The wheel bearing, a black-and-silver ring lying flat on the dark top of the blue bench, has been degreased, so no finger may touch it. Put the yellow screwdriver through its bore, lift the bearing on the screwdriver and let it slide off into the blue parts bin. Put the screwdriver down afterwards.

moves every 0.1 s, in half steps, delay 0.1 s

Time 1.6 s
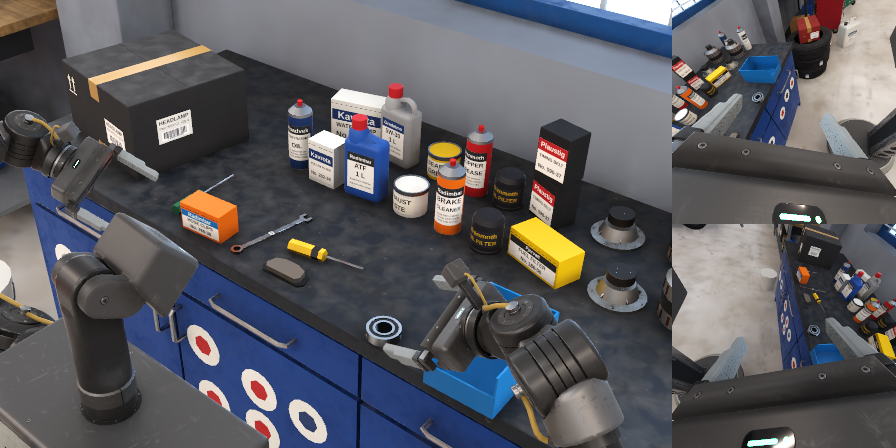C534 R526691474447546571559459570110e582700382 L416697552586545477457541420110e310693525

hold
R500504500 L500504500
R500514500e500514500 L500514500e500514500
R500530500e500530500 L500528500e500532500
R500544500e500544500 L500542500e502546502
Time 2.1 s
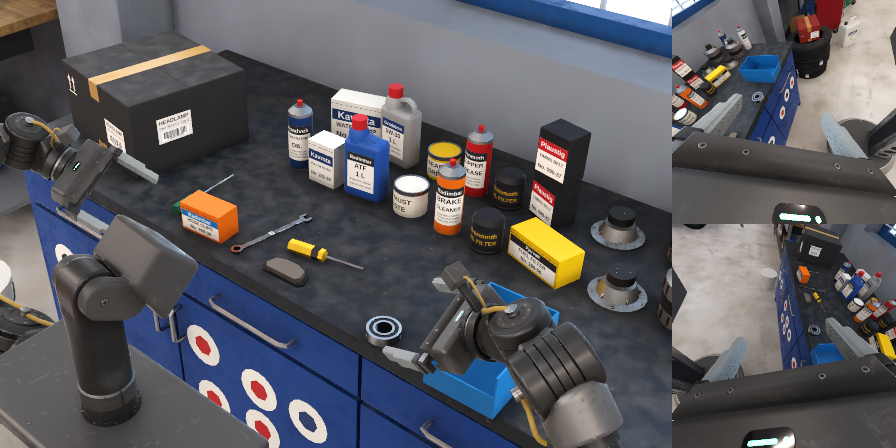C534 R525693474447546571559459570110e582701382 L416699552586545477457542420110e310694525

R502552500e500550498 L500554500e497544495
R500552500e501550496 L500554500e497540495
R500546498e500544498 L500548498e497538495
R500540498e500540500 L500538498e500540500
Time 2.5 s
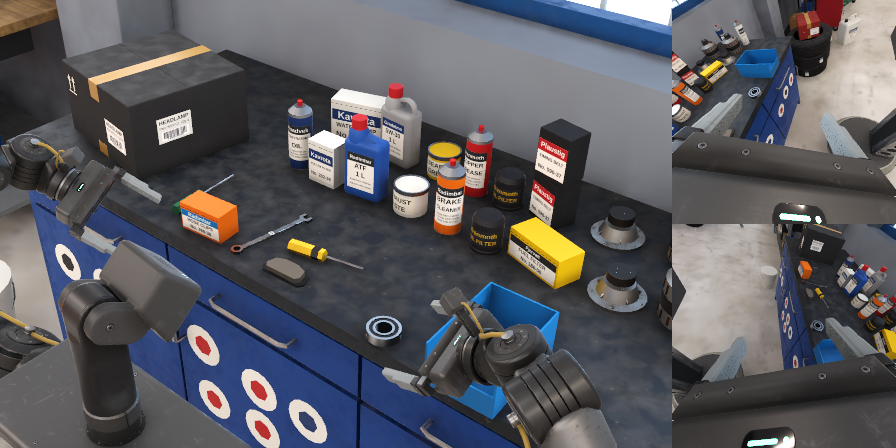C534 R526703474447546571559459570110e582711381 L416709553586545477457542420110e310702525

R500538500e500538500 L500538500e500540500
R500544500e500542500 L500542502e500544500
R500546500e500546500 L500546500e500546500
R500546500e500546500 L500546500e500546500
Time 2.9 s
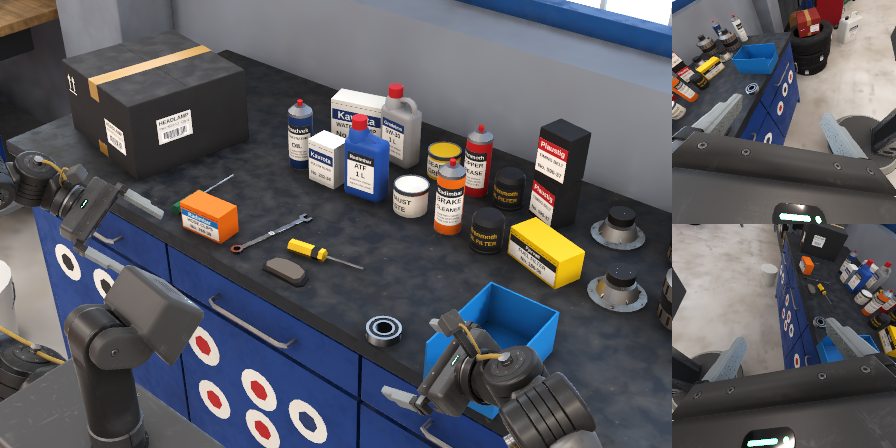C534 R526713474447546571559459570110e582722381 L416719553586545477457541420110e310713525

R500542500e500544502 L500542498e500546500
R500542500e500544502 L500542500e500548500
R500540500e499542504 L500540500e503550505
R500528500e499534504 L500530500e503544507
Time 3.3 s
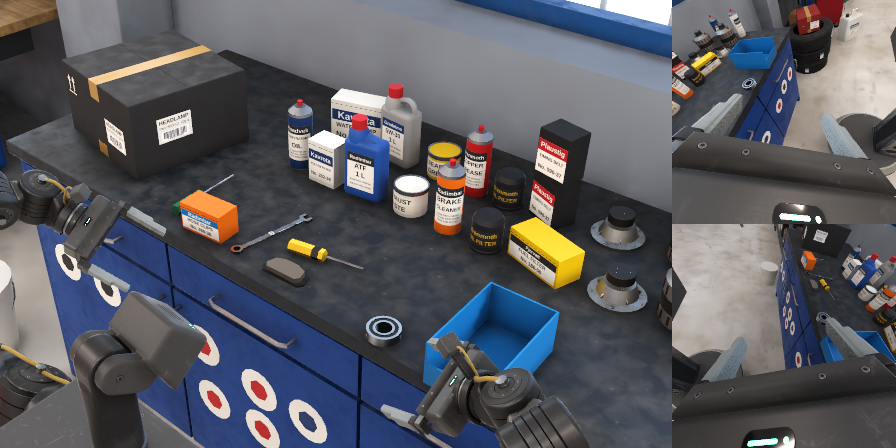C534 R526722474447546571559459570110e582731381 L416728552586545477457542420110e310722525

R500514500
hold
hold
hold
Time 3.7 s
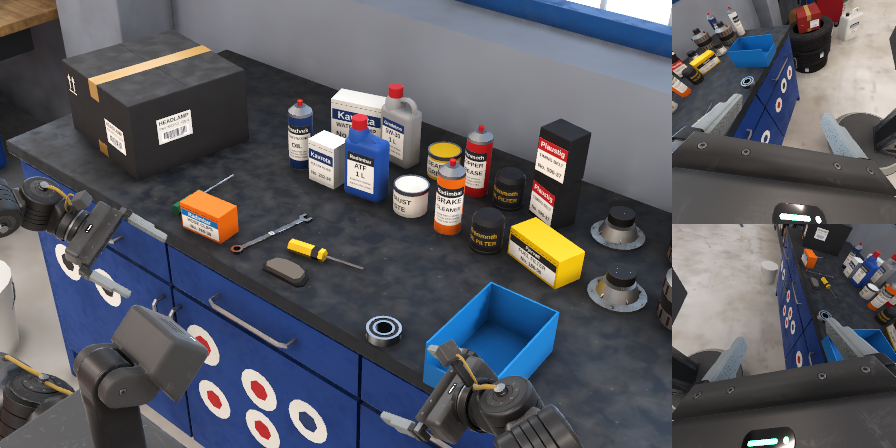C534 R526723474447546571559459570110e582733382 L416729552586545477457542420110e310725525

hold
hold
L514510521498496502500
L530520543495490505500
L548534567491484506500
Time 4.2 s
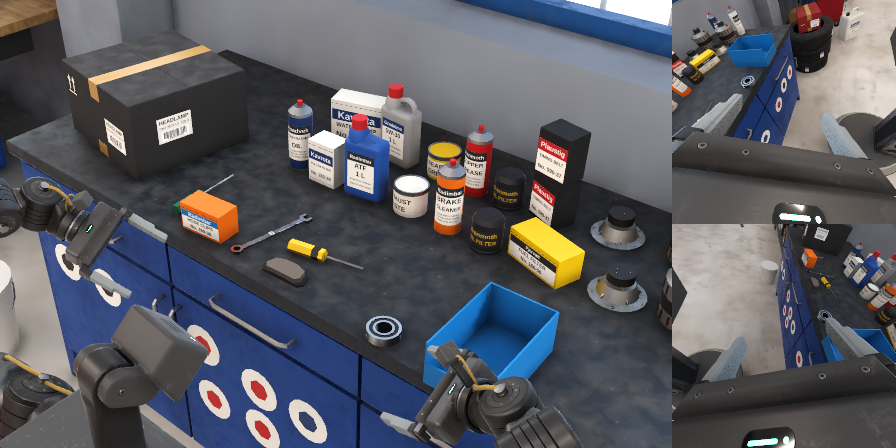C534 R525723474447546571559459570110e582733382 L418731555586545478458540419110e313727530

L555538581488480508500
L560542588488478508500e586564591
L560540588490478508500e590552579
L560540586490478508500e583532566
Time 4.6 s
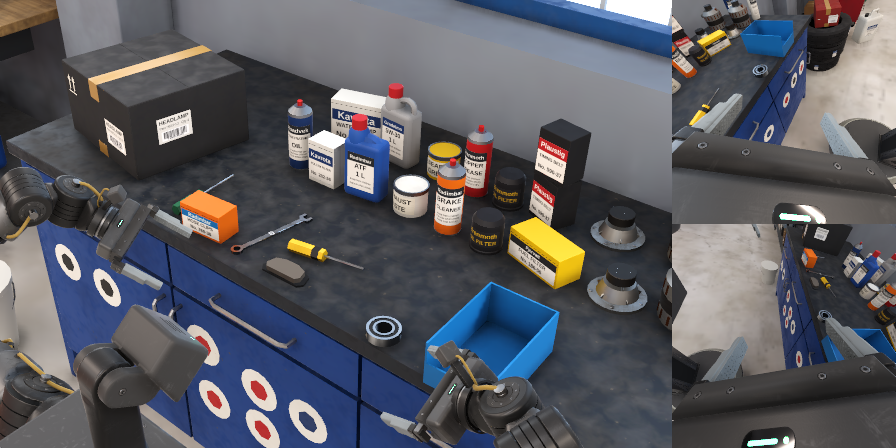C534 R526723474447546571559459570110e582733382 L429738571587548486468532411110e330739547

L561540584488478508497e573516552
L562540586488478508500e569502544
L559540590490476508495e564494537
L559540590491476506500
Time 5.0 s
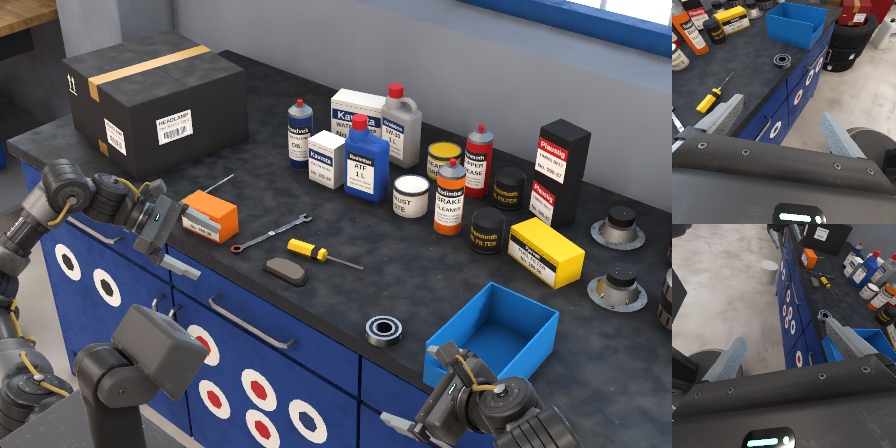C534 R526723474447546571559459570110e582733382 L441746588585552493479522405105e344741556

L559540590491476506500
L560540588489476504500
L559540590491474504495
L559540590491474504500
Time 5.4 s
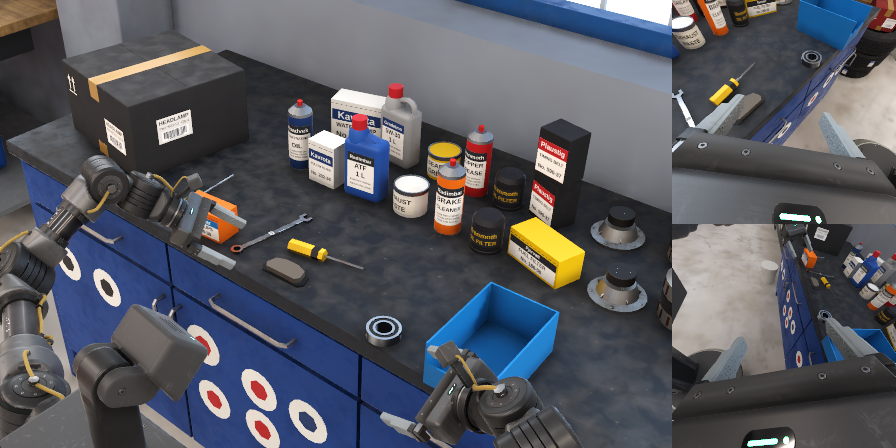C534 R526723474447546571559459570110e582733382 L452753603584554501492515402105e356741561

L559538590491476504500
L559538590489476502500
L559538590491474502500
L557538589491474502500
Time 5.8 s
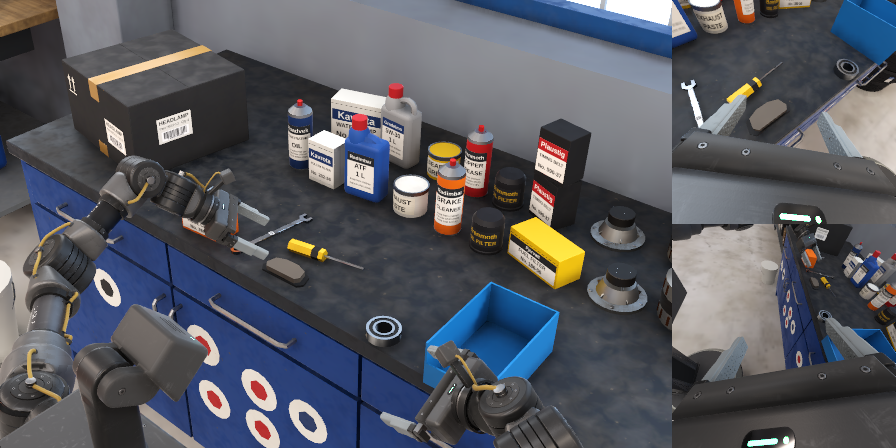C534 R526723474447546571559459570110e582733382 L465763623581557511509506401100e379739566

L556538585491476502500
L547532571493480503500e628450493
L534522554496484501500e618456483
L516506540500488500500e585472483
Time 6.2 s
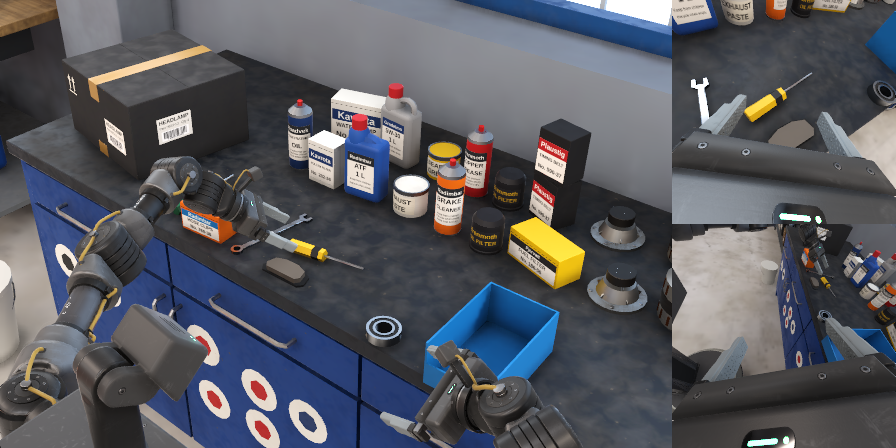C534 R526723474447546571559459570110e582733382 L476771638578560518523500403100e405731565

L507498526502492500500
L501498515
Le495502503
L499500504
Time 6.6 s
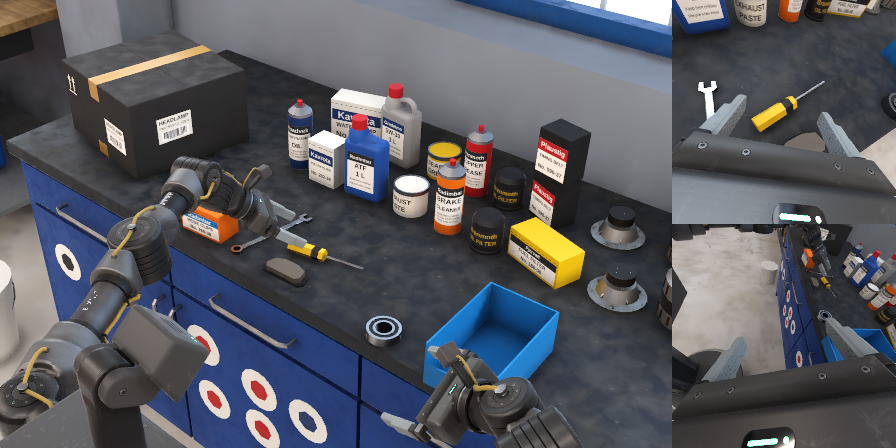C534 R526723474447546571559459570110e582733382 L478771642577560522527500404100e410729564

hold
hold
hold
hold
L517518506
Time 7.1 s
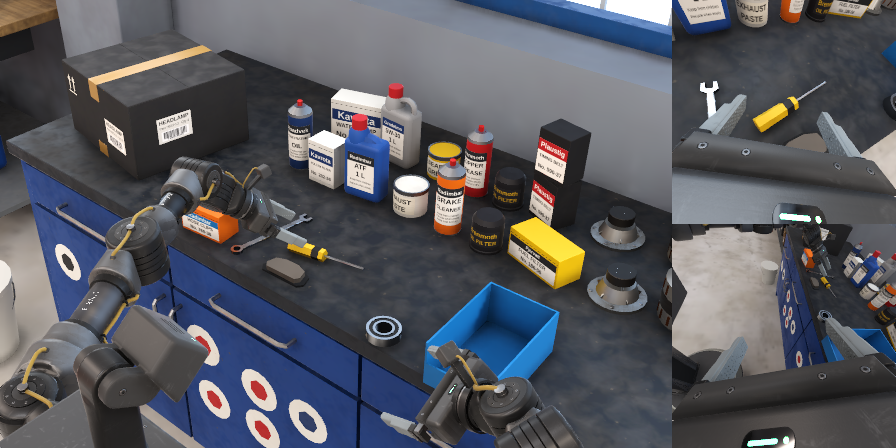C534 R526723474447546571559459570110e582733382 L478771642577560522527500404100e409729564

L535538509
L542550506
L535552507500498500500
L521548506
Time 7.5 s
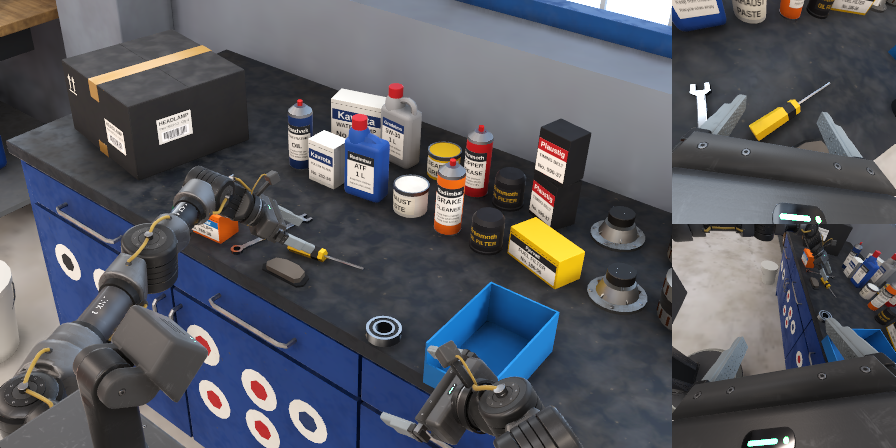C534 R526723474447546571559459570110e582733382 L484779643577560522527500404100e417735562

L512544502e500530500
L504534503500500500500e489522504
L500526500e489514506
L500514500e493508503
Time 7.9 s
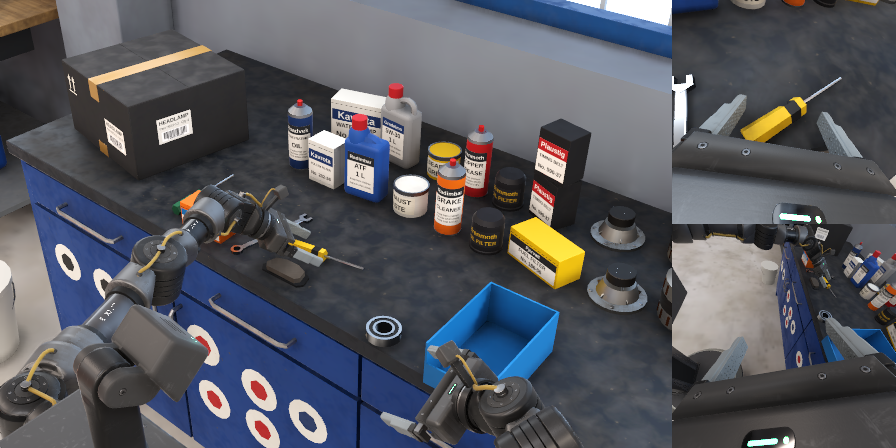C534 R526723474447546571559459570110e582733382 L486786644577560522528500404100e417740562

Le500504500
hold
L500498500500500498460
L500500500500500500460
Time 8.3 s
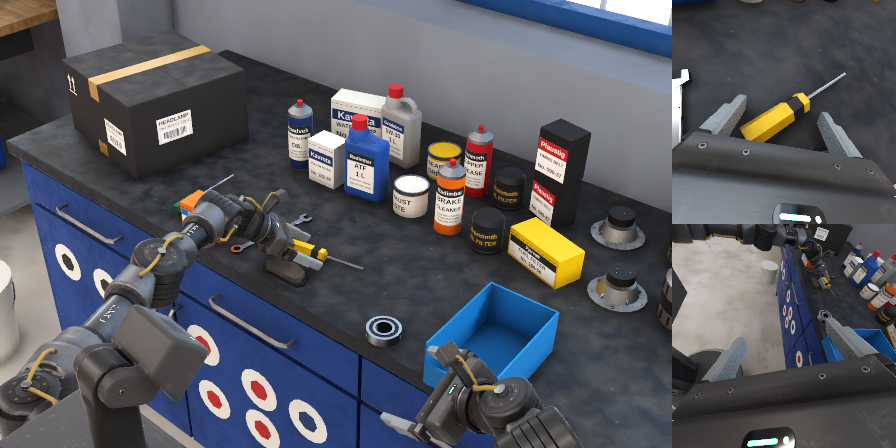C534 R526723474447546571559459570110e582733382 L486788644577560522527500404100e416741562

L500500500500500500460
L500498500500500500460
L500498498500500500460
L500500498500500500466
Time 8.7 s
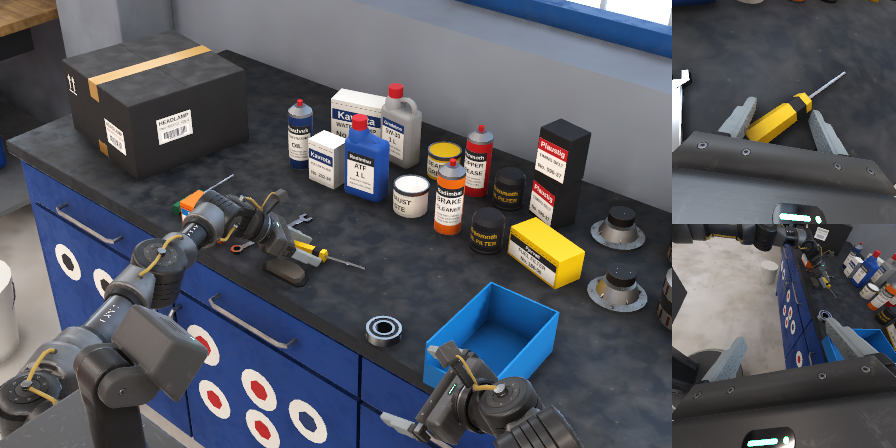C534 R526723474447546571559459570110e582733382 L486788644577560522527500404060e416741562

hold
hold
hold
hold
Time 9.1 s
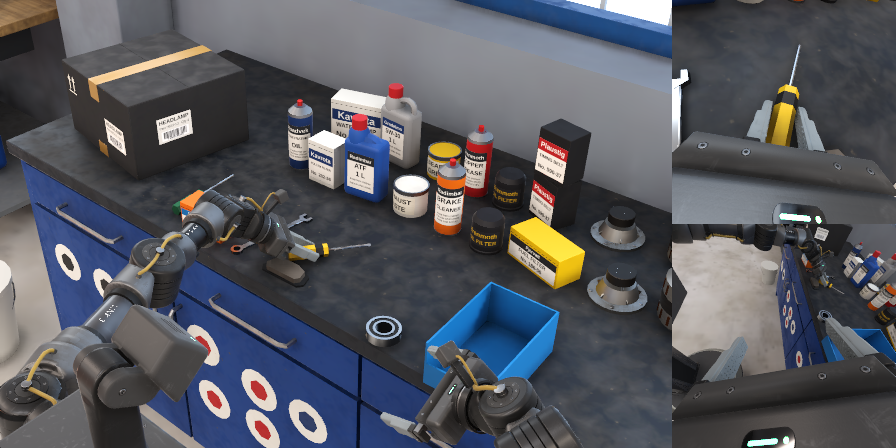C534 R526723474447546571559459570110e582733382 L486788644577560522527500404033e416741563

L503500505500506498505
L505498505500510498467e529546486
R500500500 L507502495500512502500e514544491
hold
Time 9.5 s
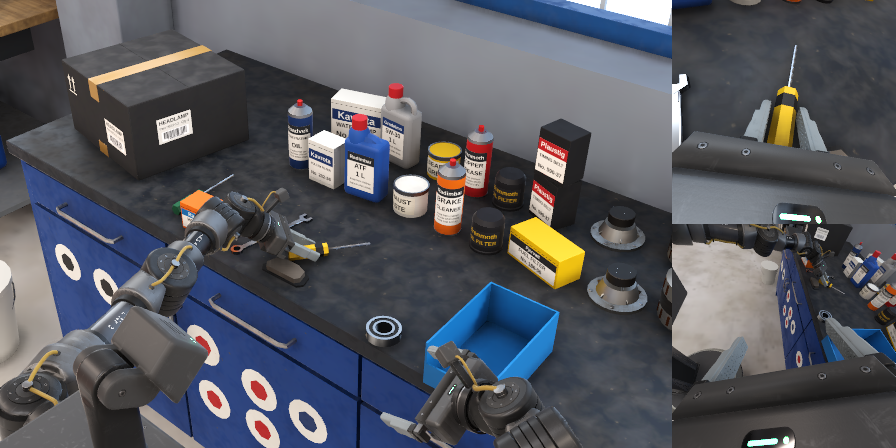C534 R526724474447546571559460570110e582733382 L487788644578560518523500403029e420747561

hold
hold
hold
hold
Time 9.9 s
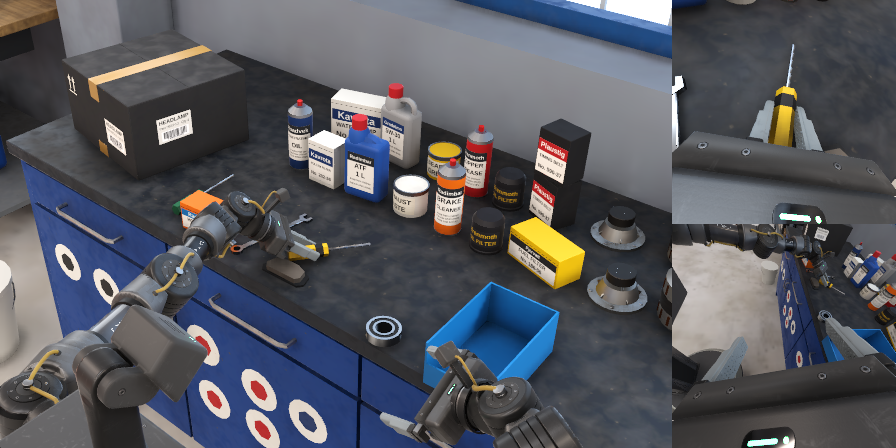C534 R525723474447546571559459570110e582733382 L487788644579559517522500402029e420748561

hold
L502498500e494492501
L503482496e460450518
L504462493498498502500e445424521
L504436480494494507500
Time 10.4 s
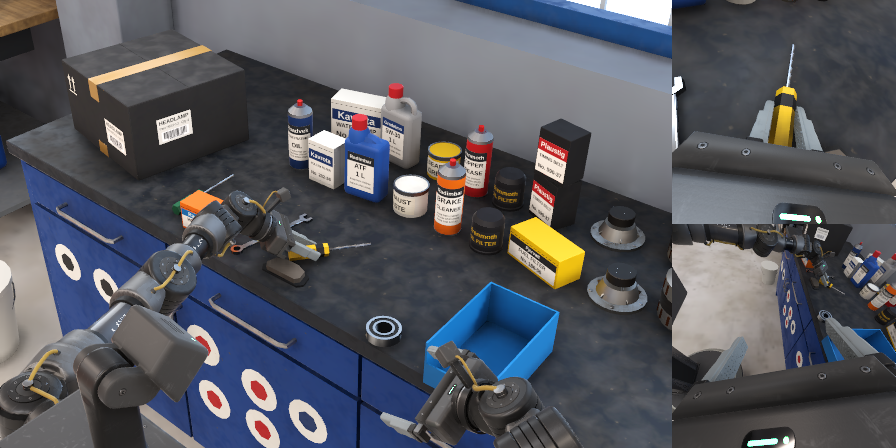C534 R526723474447546571559460570110e582733382 L488786644578560517522500402029e413740563

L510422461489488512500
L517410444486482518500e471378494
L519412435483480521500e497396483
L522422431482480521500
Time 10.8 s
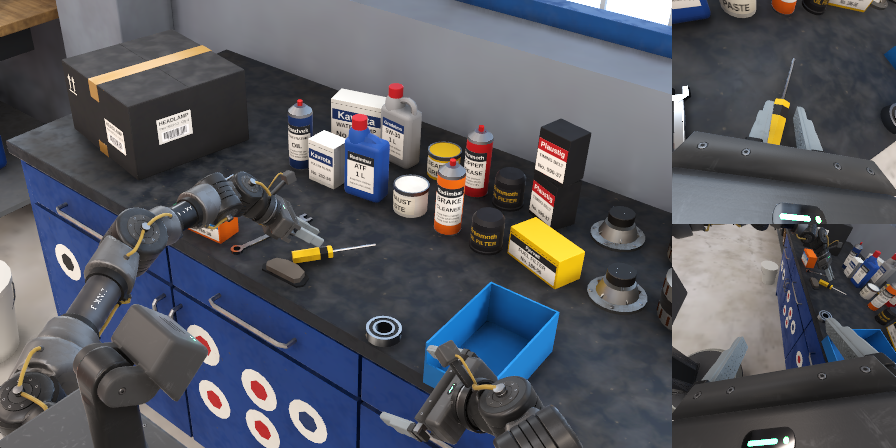C534 R525723474447546571559459570110e582733382 L490773637573566520530495405023e407722564

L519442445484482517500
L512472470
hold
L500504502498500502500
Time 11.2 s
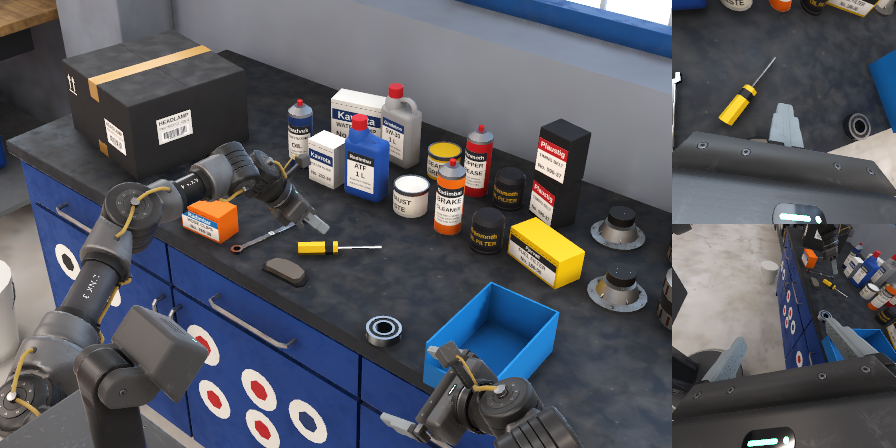C534 R526723473447546571559459570110e582733382 L493761627563575521541491409000e410709560

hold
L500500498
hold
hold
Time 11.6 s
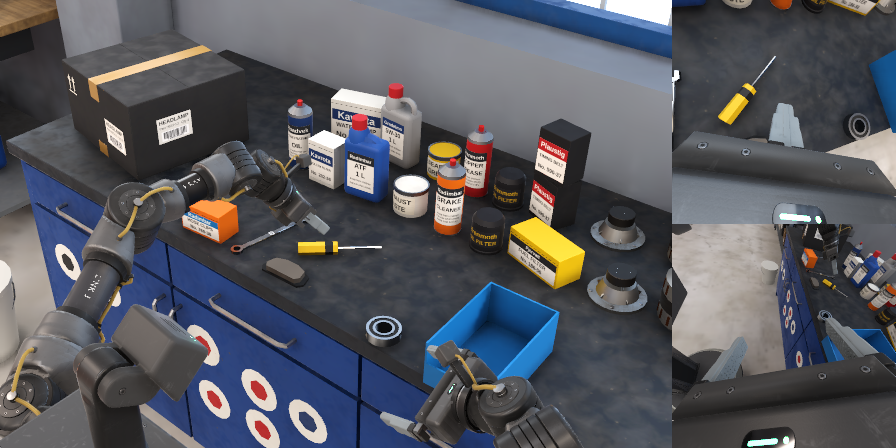C534 R526723474447546571559459570110e582733382 L493761627562576520541490410000e410709560

hold
L489508522507498495510
L479516543515496489540
L467522563520494484540
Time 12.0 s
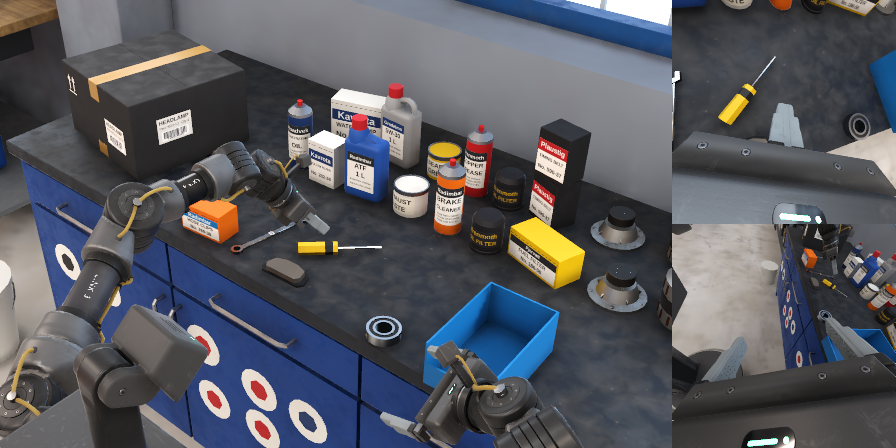C534 R526723474447546571559459570110e582733382 L492762629563574523542492410000e407711561

L463524570522494480540
L470530559518494483540
L482532537513496488540
L492524519507498493540
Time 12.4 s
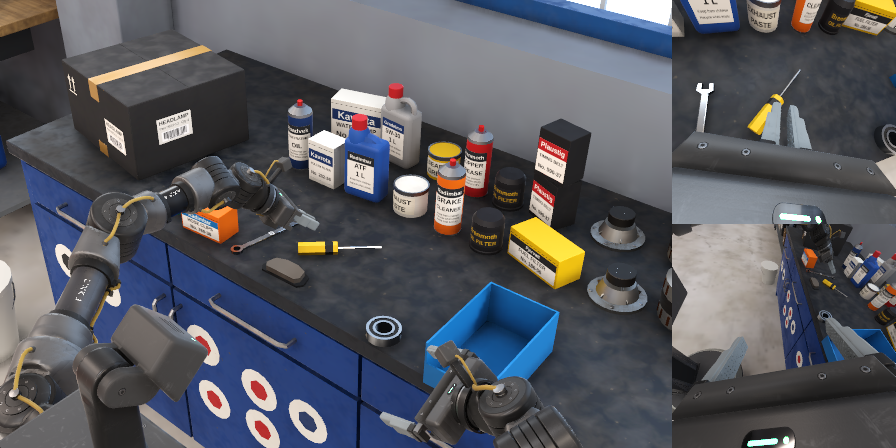C534 R525723474447546571559459570110e582733382 L486767641570563534545498411025e399720565

L496514509505500497540
L497506504502500498532
hold
L500500500
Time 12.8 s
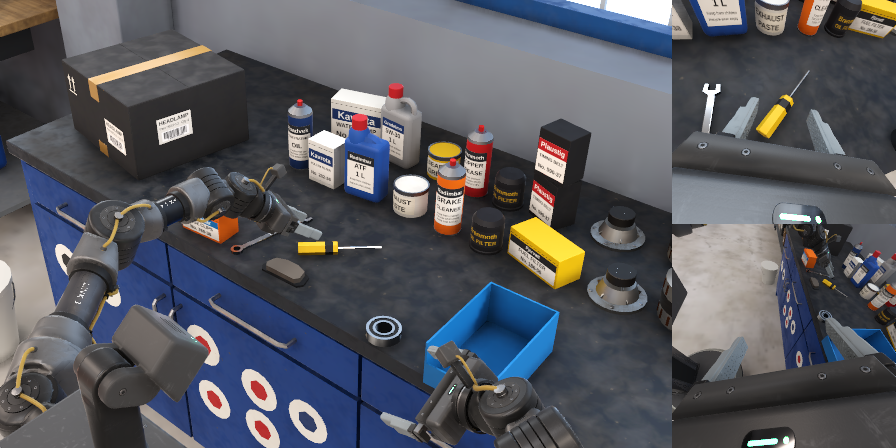C534 R526723474447546571559459570110e582733382 L485770643571560536545500411076e398722565

hold
hold
hold
hold
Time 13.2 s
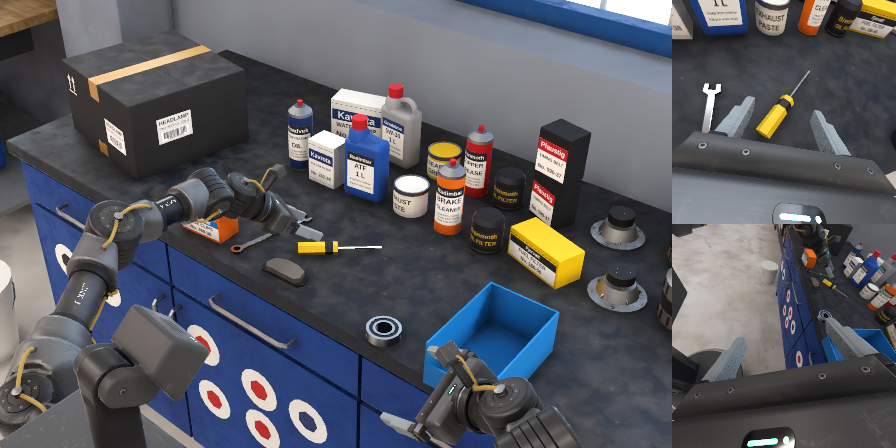C534 R526723474447546571559459570110e582733382 L485770643571560536545500411079e398722565

L515520507
L532540515
L539556518
L533554517
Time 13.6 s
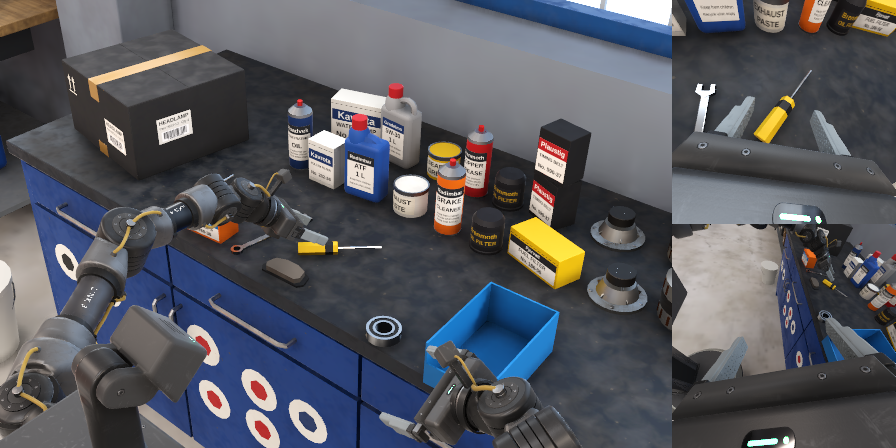C534 R526723474447546571559459570110e582733382 L490777646571560536545500411079e407728564

L520552510500500500500
L511546504
L504536503
L502526500
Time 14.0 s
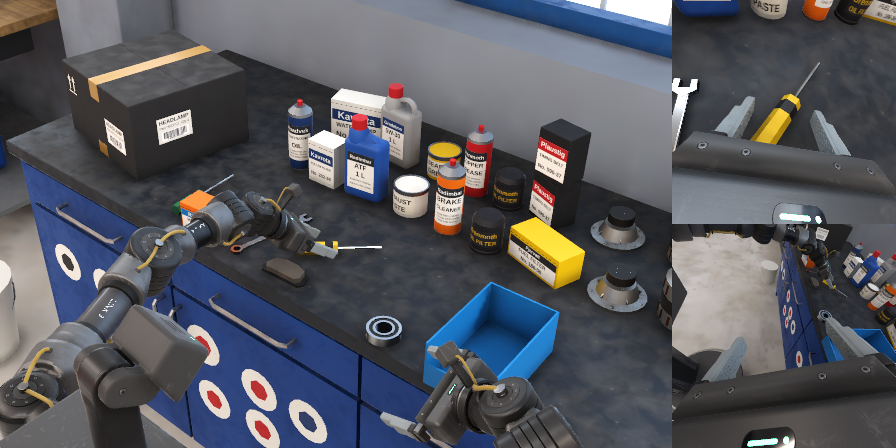C534 R525723474447546571559459570110e582733382 L493786647571560536545500411079e415736563

L500514502
hold
hold
L498500498500500500460
